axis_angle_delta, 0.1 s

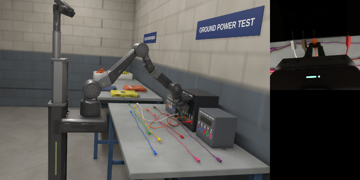R 726 -8 911, 33 1 -94, 3 -100 0, 17. Base. Camera 83 -1546 1370, 18 97 -17, 98 -17 7

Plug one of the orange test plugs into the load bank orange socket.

position: 0.0 0.1 0.1; rotation: -0.34 -0.94 -0.04 0.4; gripper: 3.2
